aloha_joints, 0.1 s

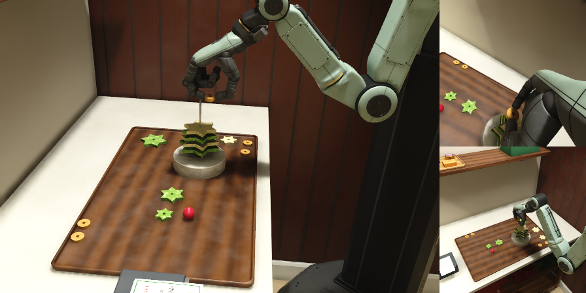R joints 43 6 130 -3 -99 12, 434 -313 221, 7 5 -100, 57 -82 0, 10, tips 22 35 128, 24 75 131, 8 52 85, -14 49 75. Torso joints 735. Base. Camera 1125 385 624, -64 -61 -47, -70 71 4
[0.751, 0.101, 2.273, -0.057, -1.724, 0.210, 0.09, 0.022, 0.035, 0.128, 0.024, 0.075, 0.131, 0.008, 0.052, 0.085, -0.014, 0.049, 0.075, 0.735, 0.000, 0.000, 0.000]

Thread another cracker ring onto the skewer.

[0.914, 0.171, 2.239, 0.126, -1.768, 0.003, 0.08, 0.022, 0.035, 0.128, 0.024, 0.073, 0.130, 0.008, 0.052, 0.086, -0.014, 0.049, 0.076, 0.735, 0.000, 0.000, 0.000]
